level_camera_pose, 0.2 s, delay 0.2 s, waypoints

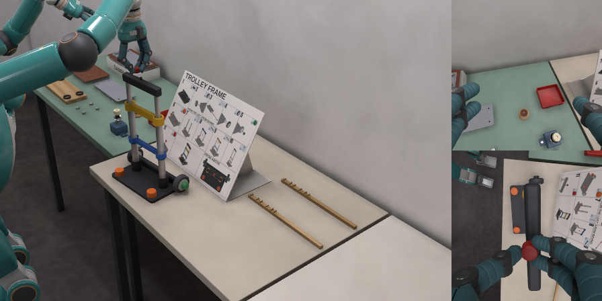R -269 664 1571, 1 100 -1, 70 0 71, 8, tips 0 -13 145, 12 13 146, -12 12 146. L -450 681 2000, 72 63 28, 36 0 -93, 105, tips 0 62 146, 12 -60 146, -12 -60 146. Base. Camera 1823, 0 52 86, 100 1 0
R433666643501600499570500571008t500500500i500500500m500500500 L387670750572563528536500407105t500500500i500500500m500500500 B500500500

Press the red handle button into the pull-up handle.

R435672642502600499570499571000t500507497i500494497m500495498 Lt500501500i500501500m500501500 B501500500
